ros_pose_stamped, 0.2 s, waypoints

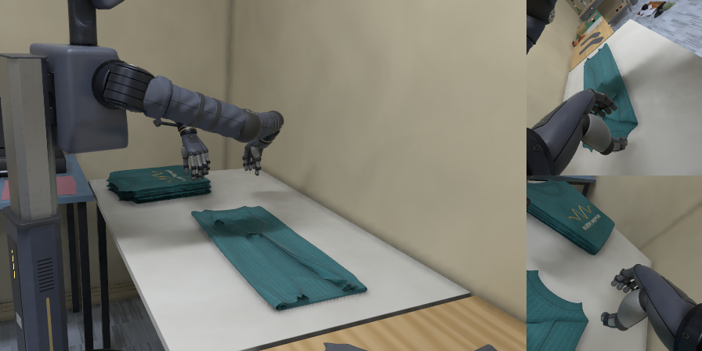R 643 -29 141, 0 0 -100, 21 98 0, 55, tips 15 11 124, 21 81 126, 4 82 125, -13 82 122, -27 84 110. L 416 30 143, 0 0 -100, 17 99 0, 55, tips 15 -12 124, 21 -82 125, 4 -82 125, -13 -82 122, -28 -84 109. Base. Camera -487 -1343 603, 65 72 -27, 75 -66 5
right_pose: {position: {x: 0.6432, y: -0.0293, z: 0.1412}, orientation: {x: 0.103, y: 0.995, z: 0.000, w: 0.000}}
right_gripper: {position: 0.0551}
right_thumb: {thumb_x: 0.0149, thumb_y: 0.0114, thumb_z: 0.1241}
right_index: {index_x: 0.0209, index_y: 0.0814, index_z: 0.1255}
right_middle: {middle_x: 0.0040, middle_y: 0.0817, middle_z: 0.1252}
right_ring: {ring_x: -0.0128, ring_y: 0.0825, ring_z: 0.1218}
right_little: {little_x: -0.0272, little_y: 0.0844, little_z: 0.1095}
left_pose: {position: {x: 0.4158, y: 0.0304, z: 0.1430}, orientation: {x: 0.085, y: 0.996, z: 0.001, w: 0.001}}
left_gripper: {position: 0.0549}
left_thumb: {thumb_x: 0.0147, thumb_y: -0.0122, thumb_z: 0.1241}
left_index: {index_x: 0.0210, index_y: -0.0818, index_z: 0.1248}
left_middle: {middle_x: 0.0036, middle_y: -0.0824, middle_z: 0.1253}
left_ring: {ring_x: -0.0127, ring_y: -0.0823, ring_z: 0.1218}
left_little: {little_x: -0.0280, little_y: -0.0842, little_z: 0.1095}
base: {forward: 0.0000, left: 0.0000, turn_left: 0.000}

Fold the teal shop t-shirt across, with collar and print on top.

right_pose: {position: {x: 0.6436, y: -0.0283, z: 0.1410}, orientation: {x: 0.103, y: 0.995, z: 0.000, w: 0.000}}
right_gripper: {position: 0.0547}
right_thumb: {thumb_x: 0.0149, thumb_y: 0.0115, thumb_z: 0.1241}
right_index: {index_x: 0.0209, index_y: 0.0816, index_z: 0.1255}
right_ring: {ring_x: -0.0127, ring_y: 0.0827, ring_z: 0.1218}
right_little: {little_x: -0.0271, little_y: 0.0843, little_z: 0.1095}
left_pose: {position: {x: 0.4157, y: 0.0308, z: 0.1428}, orientation: {x: 0.085, y: 0.996, z: 0.000, w: 0.001}}
left_index: {index_x: 0.0210, index_y: -0.0820, index_z: 0.1248}
left_ring: {ring_x: -0.0126, ring_y: -0.0824, ring_z: 0.1219}
left_little: {little_x: -0.0278, little_y: -0.0835, little_z: 0.1093}
base: {forward: 0.0000, left: 0.0000, turn_left: -0.037}
